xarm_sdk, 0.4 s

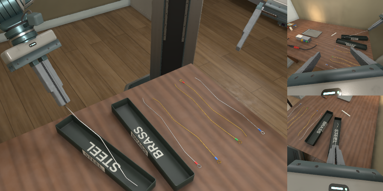R 724 -250 931, 32 51 -80, 85 -53 0, 3. L 572 250 1014, 74 -41 -53, -40 -91 14, 128. Camera 1220 28 1453, -72 -10 -69, -15 99 1
right.set_servo_cartesian([723.8, -250.0, 930.9, 179.9, -36.7, 57.8])
right.set_gripper_position(23)
left.set_servo_cartesian([571.6, 250.1, 1013.8, 165.2, -56.8, -11.3])
left.set_gripper_position(850)

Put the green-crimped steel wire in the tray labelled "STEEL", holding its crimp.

right.set_servo_cartesian([724.3, -249.6, 843.6, 179.8, -34.2, 57.9])
right.set_gripper_position(0)
left.set_servo_cartesian([571.6, 250.3, 1013.9, 165.3, -56.9, -11.3])
